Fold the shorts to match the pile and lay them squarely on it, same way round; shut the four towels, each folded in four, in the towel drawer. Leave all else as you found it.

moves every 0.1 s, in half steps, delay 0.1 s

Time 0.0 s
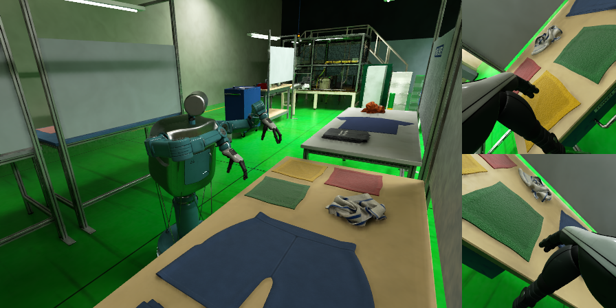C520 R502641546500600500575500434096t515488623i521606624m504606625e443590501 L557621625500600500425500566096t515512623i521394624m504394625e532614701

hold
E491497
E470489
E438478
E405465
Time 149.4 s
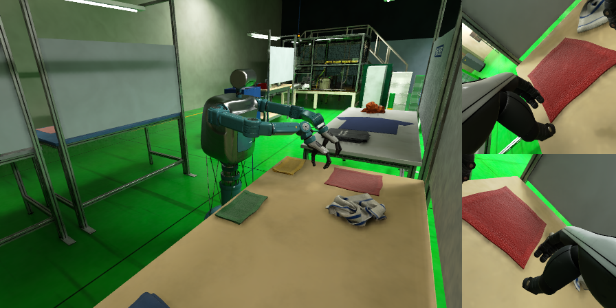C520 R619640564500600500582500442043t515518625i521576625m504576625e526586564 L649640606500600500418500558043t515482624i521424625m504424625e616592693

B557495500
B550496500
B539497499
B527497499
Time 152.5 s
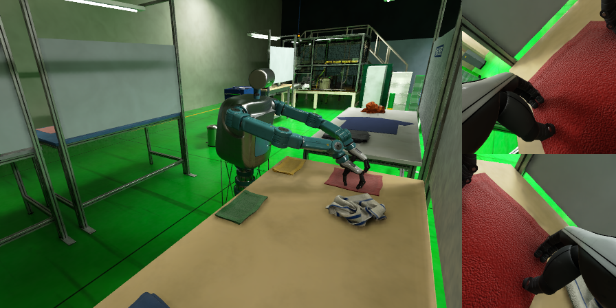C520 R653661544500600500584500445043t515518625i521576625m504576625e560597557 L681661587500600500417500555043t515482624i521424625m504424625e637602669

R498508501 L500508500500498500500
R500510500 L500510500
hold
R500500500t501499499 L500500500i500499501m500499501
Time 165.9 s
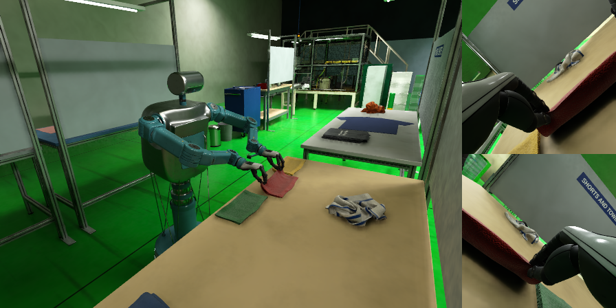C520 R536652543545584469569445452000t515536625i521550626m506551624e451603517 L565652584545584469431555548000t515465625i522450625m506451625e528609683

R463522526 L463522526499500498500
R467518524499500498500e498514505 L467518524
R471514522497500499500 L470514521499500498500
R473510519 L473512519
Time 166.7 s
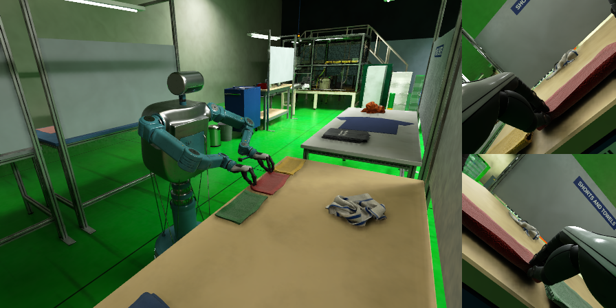C520 R524658551547582467568443453000t515536625i521550626m506551624e449609519 L553658593547582467433557547000t515465625i522450625m506451625e524612690

hold
hold
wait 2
Rt504536482i497476488m499491495 Lt505463483i496523488m499510494
Rt502520492i499491495m499500498 Lt503479492i498508495m499500497
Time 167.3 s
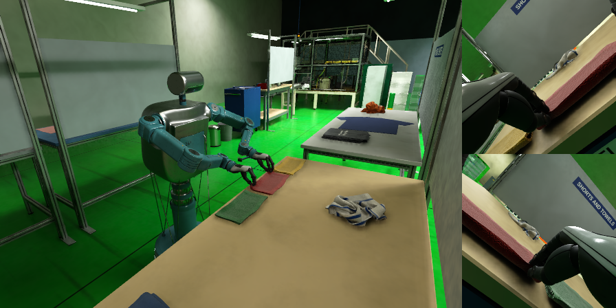C520 R524658551547582467567442453000t515536625i521550626m506551624e449610519 L553658593547582468433557547000t515465625i522450625m506451625e524612690

Rt500500498i500510500m498510500 Lt501499499i499489501m499488500
Rt500492500i500514500m498514501 Lt501507500i499486500m501486500
Rt500490500i499515499m498512501 Lt501510500i500485499m500487500
Ri499510500m499507501 Li500491499
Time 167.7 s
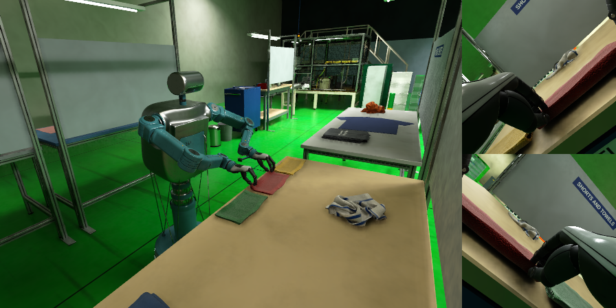C520 R524658551547582467567442453009t515535623i521558625m505560625e449610519 L553658593547582468433557547009t515465624i521442626m504440625e524612690

Rt500497500i500503500m500501500 Lt500503500i500497500m500498500
Rm500499500
hold
Ri500499500
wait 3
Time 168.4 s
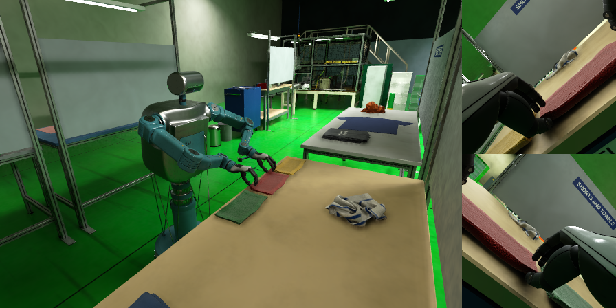C520 R524658551547582467567442453024t515527624i521566625m504566625e449610519 L553658593547582468433557547024t515472624i521434625m504434625e524612690

hold
R494488505503500503500 L498492501t500506500i500495500m500494500
R489474509506500508500 L495482503501500502500t500508500i500492500m500492500
R486462509508500512500e502474486 L494474505
R486458502509498514500e500468480 L492472506501500502500
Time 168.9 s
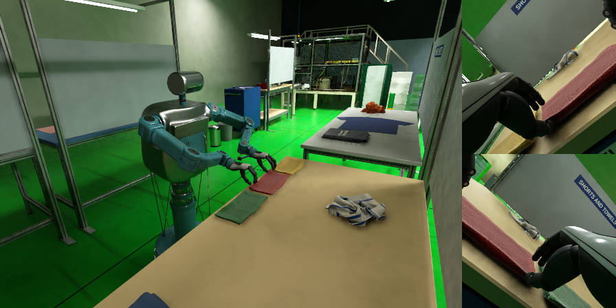C520 R523655552544584469569446452024t515527624i521566625m504566625e449609518 L552656593546583468432557547035t515478624i521428625m504428625e524611690

R486458484509496516500e488464464 L486476513
R486460465511492519500e474460448 L478482519
R486464445511490519500e461456439 L470492525497500497500
R484466432510492517500e448456436 L465500529494500492500
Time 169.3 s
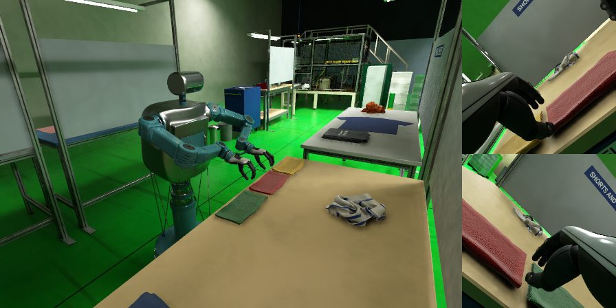C520 R519646548535591477577459451024t515527624i521566625m504566625e446601511 L549651596546583468432556547039t515480624i521426625m504426625e523608693

R484470426512492516500e443458438 L462504533494500492500
R481476425512492516500e439462444 L462504533494500492500
R478482424509492516500e435466451 L464506532494500492500
R474484424509492516500e434466458 L464508532494500492500
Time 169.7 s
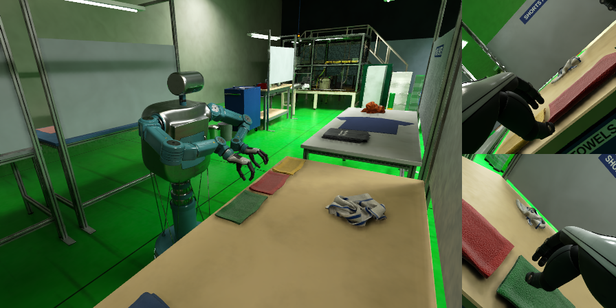C520 R515641533524596487584472454024t515527624i521566625m504566625e435592498 L541652603551578464436563544039t515480624i521426625m504426625e520608698

R468488427508488516500 L463512530493500490500
R467492427507486515500 L465518529493500490500
R463494429506482513500 L470526525494500492500
R459496431504478509500 L472534521497500493500
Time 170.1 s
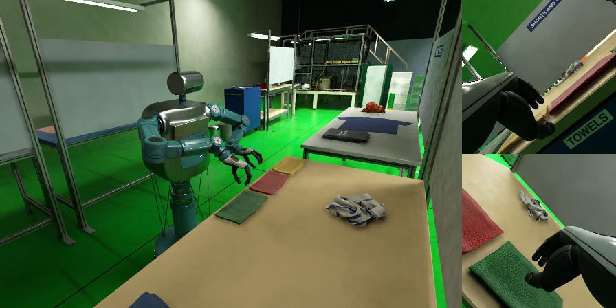C520 R507639516513599494591486462024t515527624i521566625m504566625e416585488 L533655610557572460441569541039t515480624i521426625m504426625e516610702

R457496432502478508500 L477538517497500493500e491522495
R456498432502478510500 L479542516496500495500e492522493
R456498434502478510500 L484544514496500495500e492524493
R455498437502478508500e444478493 L485546511497500495500
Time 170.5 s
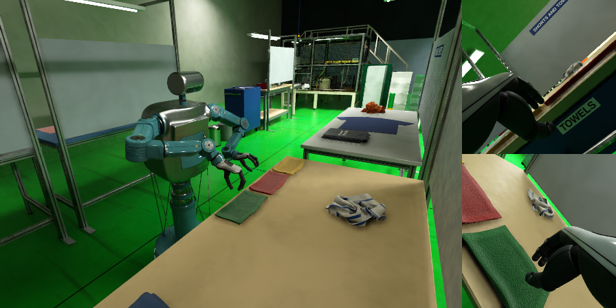C520 R498638501508600498597492478024t515527624i521566625m504566625e401582484 L529664613560568458444573539039t515480624i521426625m504426625e513615701

R455498441502480508500 L489544509497500495500
R458498447502480508500 L492540506
R463500453502482508500 L494538505499500498500
R468500460501486506500 L495532503498500496500
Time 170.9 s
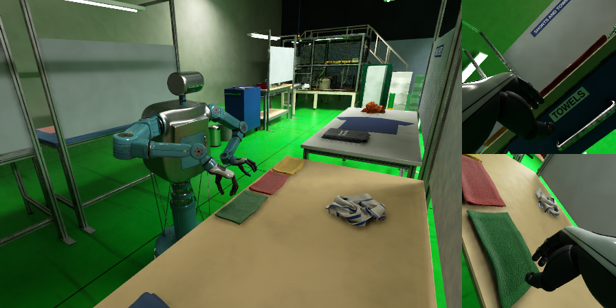C520 R490638491503600500599497490024t515527624i521566625m504566625e394579484 L527671614562566457446575538039t515480624i521426625m504426625e512619700

R472500467500488504500 L496526502
R476500476500490504500 L498520501497500499500
R487500486 L501512502
hold
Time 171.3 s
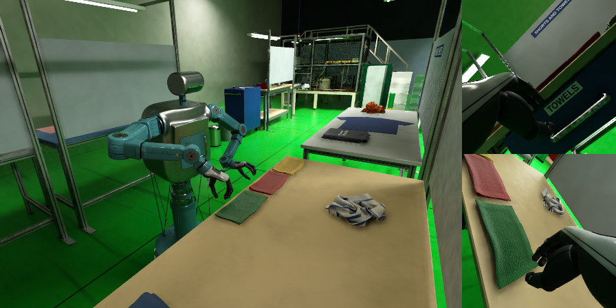C520 R484638485500600500600500498024t515527624i521566625m504566625e389579484 L526676615563564455448577536039t515480624i521426625m504426625e510623698

hold
R500502500
hold
hold
hold
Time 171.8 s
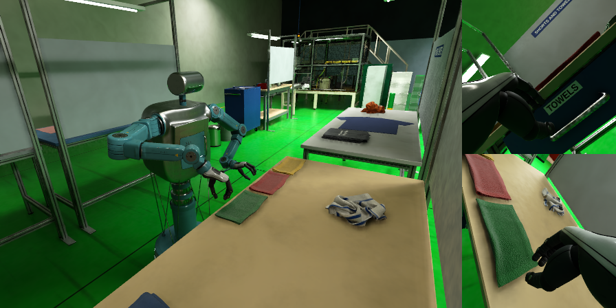C520 R484638485500600500600500498024t515527624i521566625m504566625e389579484 L527677615563564456447577536039t515480624i521426625m504426625e510623698

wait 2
L502508495
L503518488
L504526480502498499500
L507532477
L509534476
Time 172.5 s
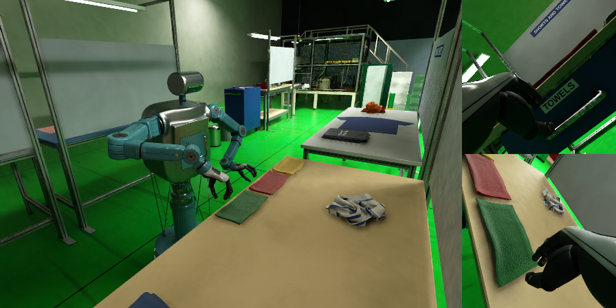C520 R484638485500600500600500498024t515527624i521566625m504566625e389579484 L527681612563564456447577537039t515480624i521426625m504426625e509627694

L513534476
L516532477
L521530479
L524528480e505512473
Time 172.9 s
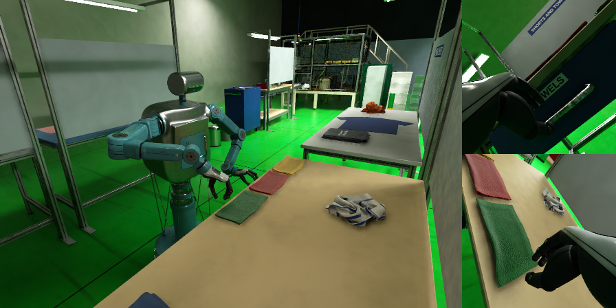C520 R484638485500600500600500498024t515527624i521566625m504566625e389579484 L530687608563564457448577536039t515480624i521426625m504426625e508631690

L524526480e505510473
L521520484
L517516490
hold
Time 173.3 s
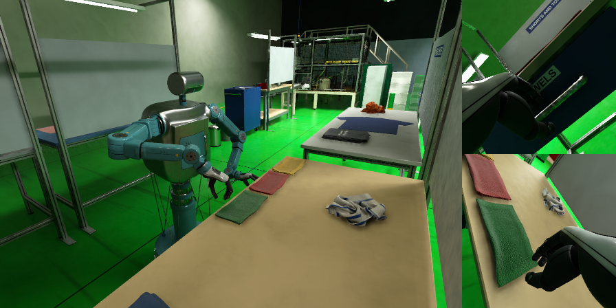C520 R484638485500600500600500498024t515527624i521566625m504566625e389579484 L535692604563564456448577537039t515480624i521426625m504426625e509633685

L504502498
hold
L500500500
Lt500497500i500503500m500502500
Lt500495500i500505500m500504500
Lt500495500i500505500m500504500
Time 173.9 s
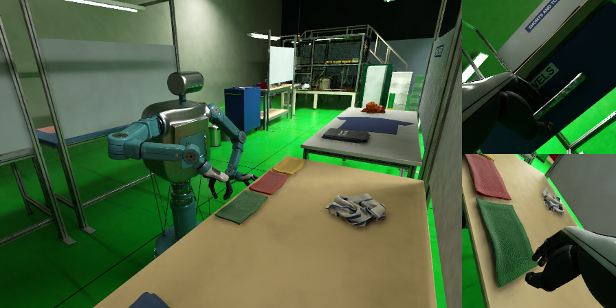C520 R484638485500600500600500498024t515527624i521566625m504566625e389579484 L536694603563564457447577537038t515480624i521426625m504427625e509633684

Lt500496500i500505500m500504500
Lt500496500i500505500m500504500
Li500505500m500504500
Lt500496500i500505500m500504500
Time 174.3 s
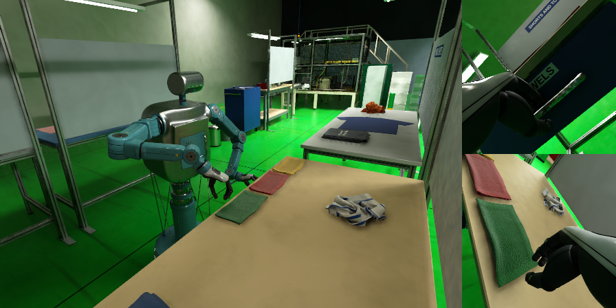C520 R484638485500600500600500498024t515527624i521566625m504566625e389579484 L536694603563564457447577537027t515474624i521433625m504432625e509633684

Lt500496500i500505500m500504500
Lt500496500i500506500m500504500
Lt500496500i500506500m500504500
Lt500496500i500506500m500505500
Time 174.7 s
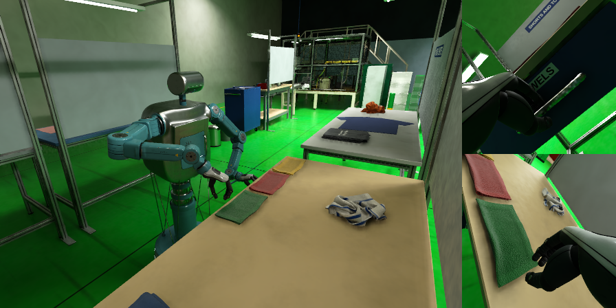C520 R484638485500600500600500498024t515527624i521566625m504566625e389579484 L536694603563564457447577537016t516470624i521440626m504437625e509633684

Lt500496500i500501499m500505500
Lt499496500i500500499m500505500
Lt499496500m500505500
Lt500496500m500499500
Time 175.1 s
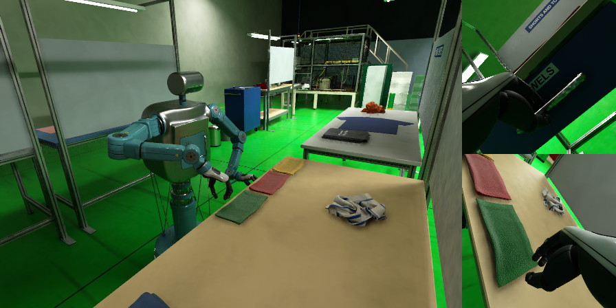C520 R484638485500600500600500498024t515527624i521566625m504566625e389579484 L536693603563564457447577537008t515465624i521442625m504442626e509633684

Lt500495500m500499499
Lt501488496i500509497m501506497
Lt503475489i499518493m501513495
Lt505466481i499524488m501516493
hold
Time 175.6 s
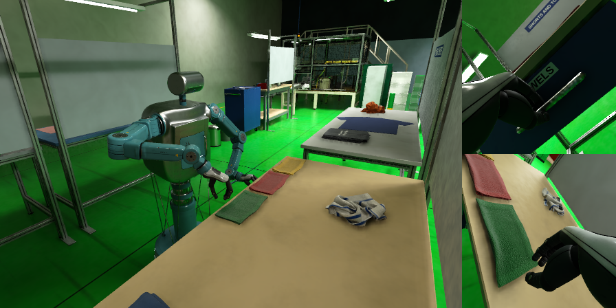C520 R484638485500600500600500498024t515527624i521566625m504566625e389579484 L536694603563564457447577537001t515460624i521444625m505444625e509634684

Lt504468482i499523488m500513493
Lt504470483i500522489
hold
hold
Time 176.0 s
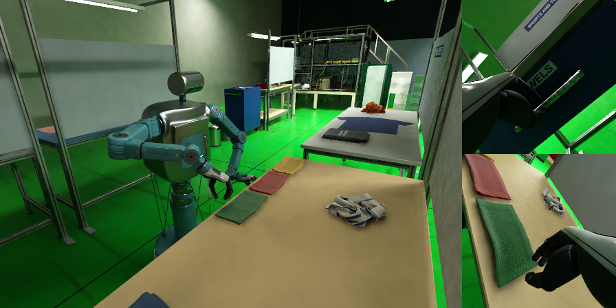C520 R484638484500600500600500498024t515527624i521566625m504566625e389579484 L537695603563565457447576537000t516457622i521445624m504448624e509634684

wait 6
L491490504
L485490507
L479490512
L474490516
L471490518
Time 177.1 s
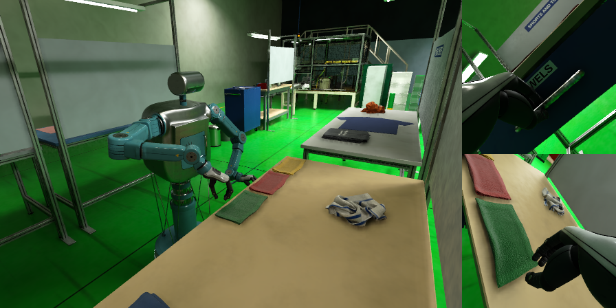C520 R484638484500600500600500498024t515527624i521566625m504566625e389579484 L536695603563565457447576537000t516457622i521445624m504448624e509634684

L467490520
L466490522
L463490524
L461490525
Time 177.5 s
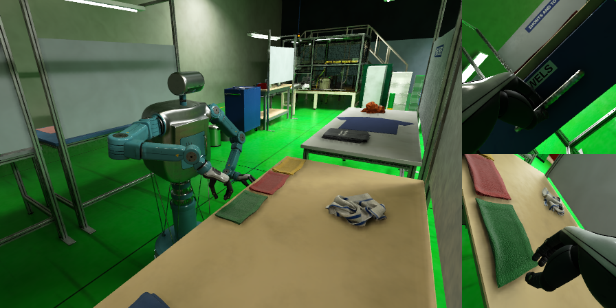C520 R484638484500600500600500498024t515527624i521566625m504566625e389579484 L531695606563565457447576537000t516457622i521445624m504448624e507634686

L459490526
L460490527
L458490528
L458490528
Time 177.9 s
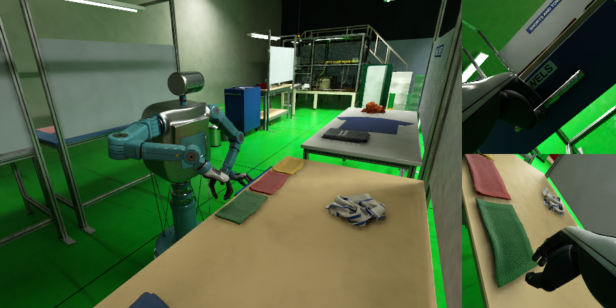C520 R484638484500600500600500498024t515527624i521566625m504566625e389579484 L525695611563565457447576537000t516457622i521445624m504448624e505634689

L458490528
L460490527
L458490528
L458490528
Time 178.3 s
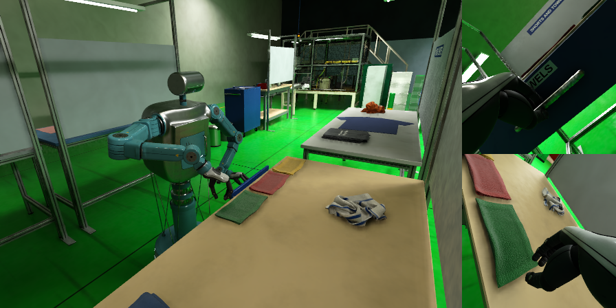C520 R484638484500600500600500498024t515527624i521566625m504566625e389579484 L519695615563565457447576537000t516457622i521445624m504448624e502634691

L458492528
L458492528
L458492528
L458490528
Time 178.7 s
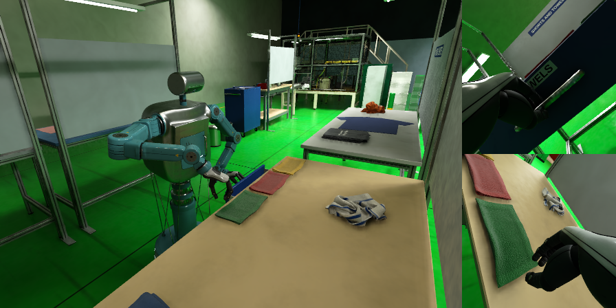C520 R484638484500600500600500498024t515527624i521566625m504566625e389579484 L512695619563564457447576537000t516456622i521445624m504448624e500635694

L458492528
L458492528
L458492528
L459492530
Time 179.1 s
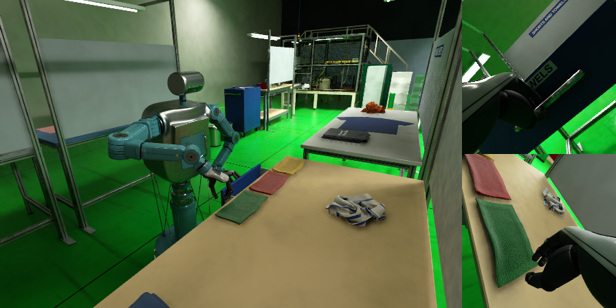C520 R484638484500600500600500498024t515527624i521566625m504566625e389579484 L506695624563564457447577537000t516456622i521445624m504448624e497635696

L459492530
L458492528
L460492527
L463492526
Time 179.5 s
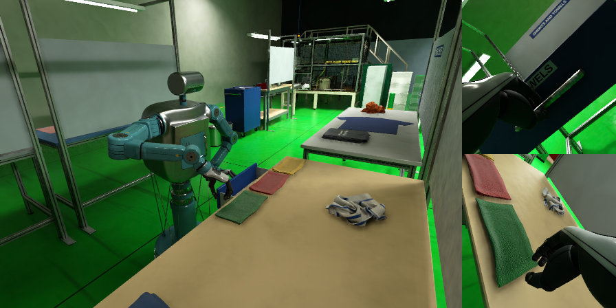C520 R484638484500600500600500498024t515527624i521566625m504566625e389579484 L499695628563564457447577537000t516456622i521445624m504448624e494636697

L465492525
L469492523
L470492521
R498498501 L473492519497500499500
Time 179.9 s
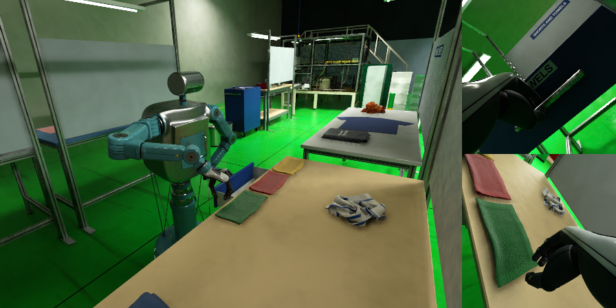C520 R484638484500600500600500498024t515527624i521566625m504566625e389579484 L495695631563564457447577537000t516456622i521445624m504448624e491636699

L475492518
L479492516
L484492512500500500500
hold
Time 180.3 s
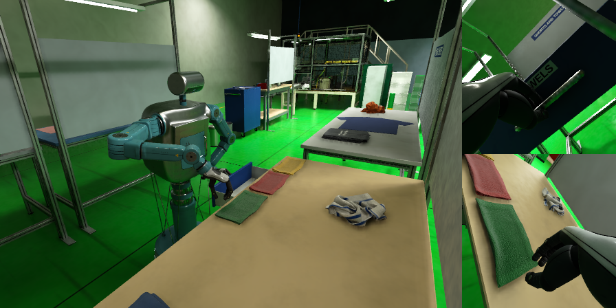C520 R484638484500600500600500498024t515527624i521566625m504566625e389579484 L492695633563564456447577536000t516456622i521445624m504448624e490636699

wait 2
L487492510
L484492512
L480492514
L481490515
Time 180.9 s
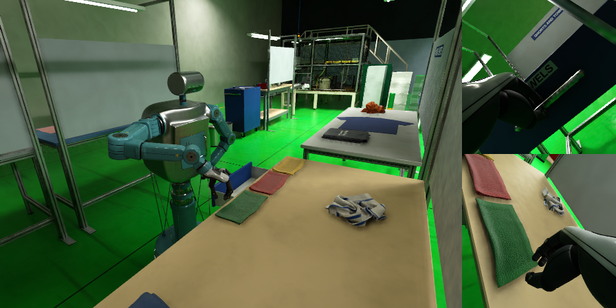C520 R484638484500600500600500498024t515527624i521566625m504566625e389579484 L492695634563564456447577536000t516456622i521445624m504448624e489636699

L479490516e485494516
L479490516e482494517
L479490516e484494514
L480490514
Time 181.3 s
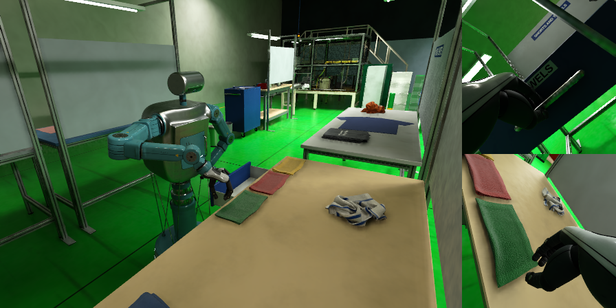C520 R484638484500600500600500498024t515527624i521566625m504566625e389579484 L489695635563564456447577536000t516456622i521445624m504448624e487636701

L480490514
L481490515
L479490516
L479490516
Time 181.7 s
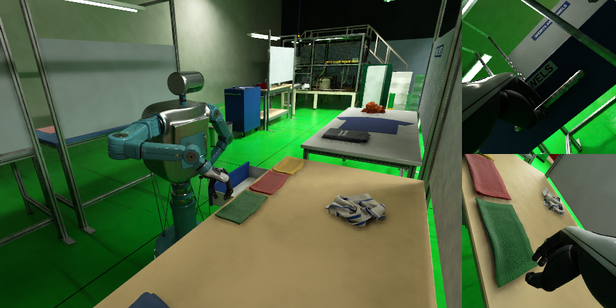C520 R484638484500600500600500498024t515527624i521566625m504566625e389579484 L488695636563564456447577536000t516456622i521445624m504448624e485636702

L479490516
L479490516e484494514
L479490516e483494516
L479490516e486494513
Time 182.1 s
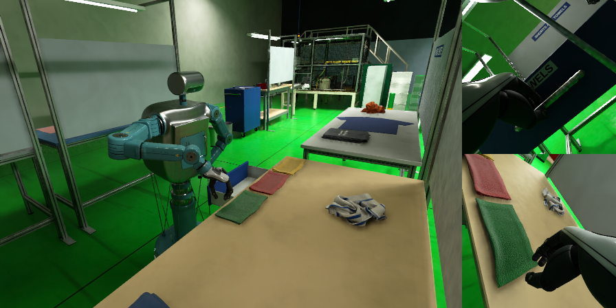C520 R484638484500600500600500498024t515527624i521566625m504566625e389579484 L485695638563564456447577536000t516456622i521445624m504448624e484636702

L481490515e488494512
L481490515500500500500
L479488516
L479488516
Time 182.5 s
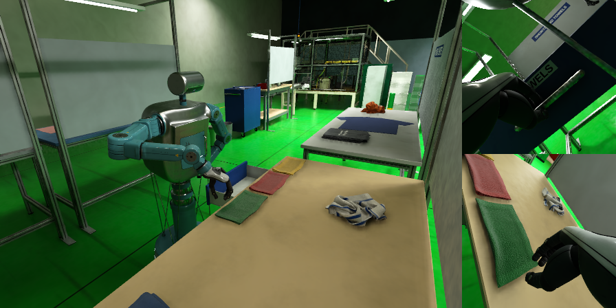C520 R484638484500600500600500498024t515527624i521566625m504566625e389579484 L483695639563564456447577537000t516456622i521445624m504448624e481636704

L481490515
L481490515
L479488516
L479488516e486492513
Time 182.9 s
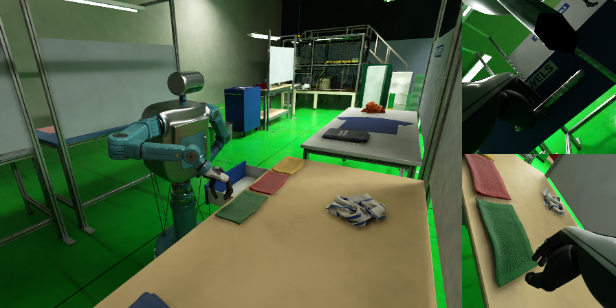C520 R484638484500600500600500498024t515527624i521566625m504566625e389579484 L481695641563564456447577537000t516457622i521445624m504448624e480636704

L479488516e483492515
L479488516e484492512
L479488516e487494510
L479488516e487494510
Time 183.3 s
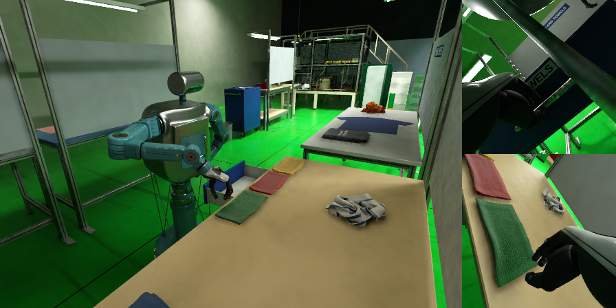C520 R484638484500600500600500498024t515527624i521566625m504566625e389579484 L479695642563564456447576537000t516457622i521445624m504448624e478635706

L479488516e487494510
L479488516e487492510
L479488516e487492510
L479488516e488492512
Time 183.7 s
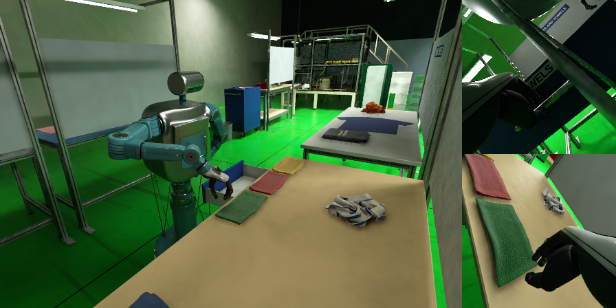C520 R484638484500600500600500498024t515527624i521566625m504566625e389579484 L477695643563564456447577537000t516457623i521445624m504448624e476635706

L481488515e488492512
L481488515e487492510
L479488516
L479488516
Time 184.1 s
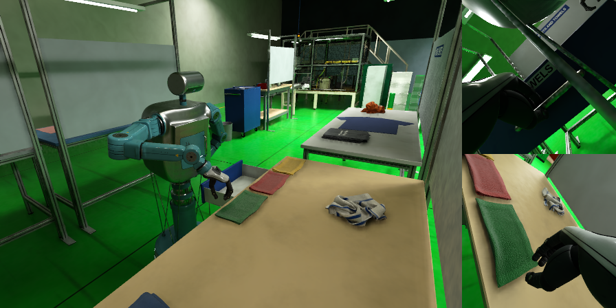C520 R484638484500600500600500498024t515527624i521566625m504566625e389579484 L475695645563564456447576537000t516457622i521445624m504448624e473634707

L479486516
L479486516
L479488516e484490514
L481488515e481488515
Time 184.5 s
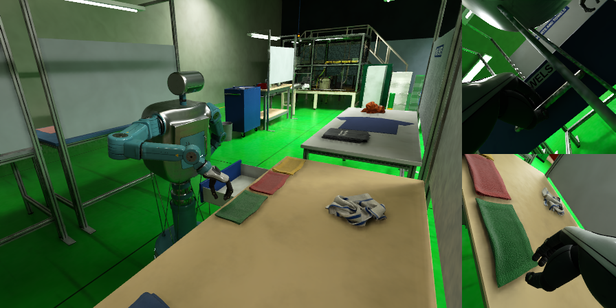C520 R484638484500600500600500498024t515527624i521566625m504566625e389579484 L473695646563564456447576537000t516457623i521445624m504448624e472634708

L483486515e484488514
hold
hold
hold
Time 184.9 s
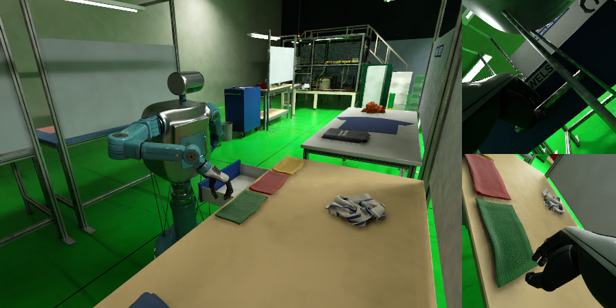C520 R484638484500600500600500498024t515527624i521566625m504566625e389579484 L472695647563565456447576537000t517457623i521445624m504448624e469633709

L498500501500500500500
hold
hold
hold
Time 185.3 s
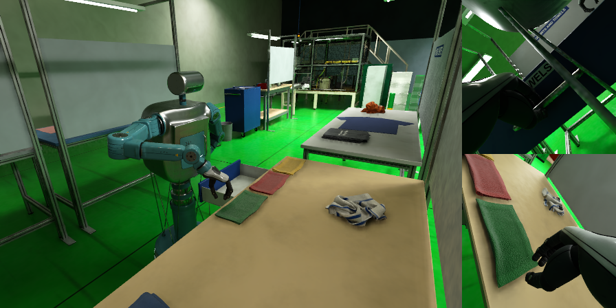C520 R484638485500600500600500498024t515527624i521566625m504566625e389579484 L472696647563565457447576537000t516455622i521447624m504451623e469633709

L500500500
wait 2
Lt504474484i499519490m500506497
Lt503477486i499517492
Lt501491494i500506497m500502499
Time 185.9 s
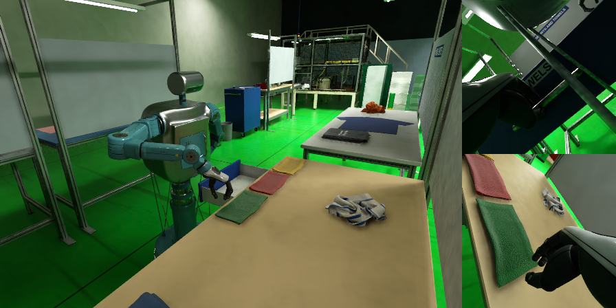C520 R484638485500600500600500498024t515527624i521566625m504566625e389579484 L472696647563565456447576537000t515454621i520447624m504452622e469634709

Lt500503499i503497501m500499500
Lt500504499i503496501m500498500
Lt499505500i502495501m500497500
Lt499506501i501495501m500495501
